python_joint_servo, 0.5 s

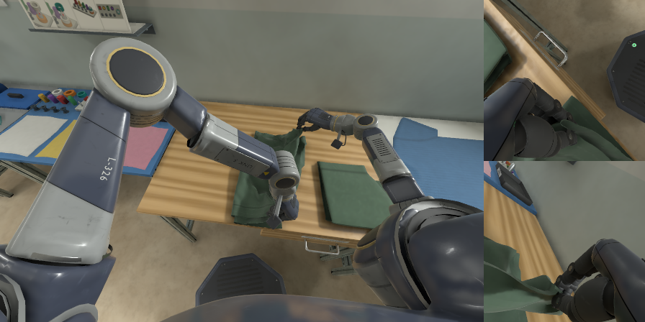R joints 66 56 -70 62 113 -52 -80, 612 -346 241, 44 26 -86, 61 61 50, 0, tips 15 38 125, 22 51 126, 8 49 126, -12 47 122, -27 49 109. L joints -25 106 -130 86 -62 42 159, 273 -136 206, 18 39 -90, 40 81 43, 0, tips 15 -41 125, 23 -53 126, 5 -51 127, -12 -47 121, -28 -49 109. Torso joints 574. Base. Head -9 54. Camera 106 -14 765, 57 -9 -82, -15 -99 0
right.servo_j([1.158, 0.970, -1.227, 1.080, 1.972, -0.907, -1.399])
right.gripper.move(0.000)
right.move_thumb(0.015, 0.038, 0.125)
right.move_index(0.022, 0.051, 0.126)
right.move_middle(0.008, 0.049, 0.126)
right.move_ring(-0.012, 0.047, 0.122)
right.move_little(-0.027, 0.049, 0.109)
left.servo_j([-0.443, 1.845, -2.266, 1.507, -1.077, 0.741, 2.774])
left.gripper.move(0.000)
left.move_thumb(0.015, -0.041, 0.125)
left.move_index(0.023, -0.053, 0.126)
left.move_middle(0.005, -0.051, 0.127)
left.move_ring(-0.012, -0.047, 0.121)
left.move_little(-0.028, -0.049, 0.109)
torso.move(0.574)
base.move(0.000, 0.000, 0.000)
head.move(-0.150, 0.950)

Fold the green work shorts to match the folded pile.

right.servo_j([1.140, 0.908, -1.158, 0.882, 2.058, -1.007, -1.639])
right.move_thumb(0.020, 0.075, 0.106)
right.move_index(0.019, 0.029, 0.115)
right.move_middle(0.005, 0.040, 0.120)
left.servo_j([-0.545, 1.793, -2.299, 1.417, -1.096, 0.786, 2.774])
left.move_thumb(0.020, -0.079, 0.105)
left.move_index(0.019, -0.032, 0.116)
left.move_middle(0.005, -0.037, 0.120)
base.move(0.000, 0.000, -0.001)
